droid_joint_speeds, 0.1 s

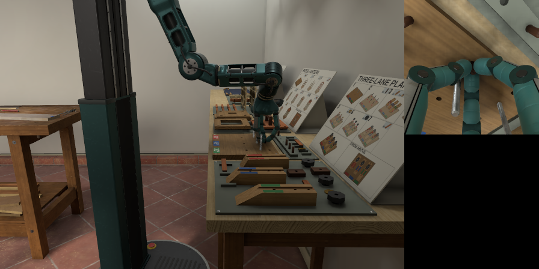R joints 1 17 75 37 -103 72, 461 54 31, 5 -2 -100, 35 -94 3, 3, tips 0 -9 152, 10 6 152, -8 5 153. Torso joints 841. Base. Camera 449 -965 321, -21 94 -26, 98 21 -1

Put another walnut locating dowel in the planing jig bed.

[0.00, -0.01, 0.01, 0.00, 0.00, 0.00, 0.97, 0.000, 0.000, 0.000, 0.013, 0.007, -0.003, -0.014, 0.007, -0.001, 0.000, 0.000, 0.000, 0.00]
